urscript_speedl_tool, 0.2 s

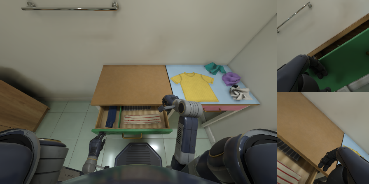R 179 545 272, 0 100 1, -9 -1 100, 26, tips 15 26 124, 23 67 126, 6 67 125, -10 41 66, -21 39 60. L -251 745 118, 6 79 61, 5 61 -79, 26, tips 15 -26 124, 24 -67 125, 6 -68 125, -10 -40 66, -22 -39 59. Base. Head 0 54. Camera 1448, 0 81 58, 100 0 0

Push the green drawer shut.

speedl(in_tool([0.000, 0.000, 0.000, 0.00, 0.00, 0.00]), a=5) # right
rq_move(184) # right
set_thumb([0.000, 0.000, 0.000]) # right
set_index([0.000, 0.000, 0.000]) # right
set_middle([0.000, 0.000, 0.000]) # right
set_ring([0.000, 0.000, 0.000]) # right
set_little([0.000, 0.000, 0.000]) # right
speedl(in_tool([0.001, -0.029, 0.021, 0.05, 0.01, 0.00]), a=5) # left
rq_move(181) # left
set_thumb([0.000, 0.000, 0.000]) # left
set_index([0.000, 0.000, 0.000]) # left
set_middle([0.000, 0.000, 0.000]) # left
set_ring([0.000, 0.000, 0.000]) # left
set_little([0.000, 0.000, 0.000]) # left
set_base([0.000, 0.000, 0.00])
set_head([0.00, 0.00])
